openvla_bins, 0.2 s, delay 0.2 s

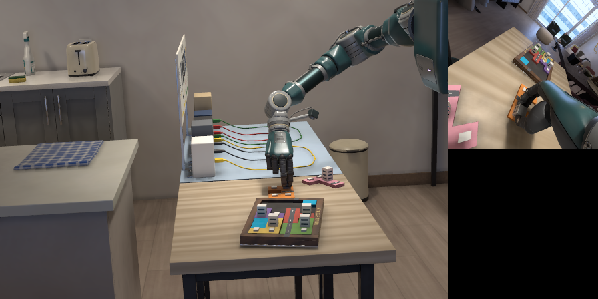R 176 87 2017, 6 97 24, -6 25 -97, 18, tips 15 29 124, 24 61 126, 7 61 125, -10 40 59, -21 40 54. Base. Camera 604, -5 -97 -24

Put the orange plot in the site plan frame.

125 117 110 126 91 119 8 128 128 128 128 128 128 128 128 128 128 129 127 128 129 127 128 128 128
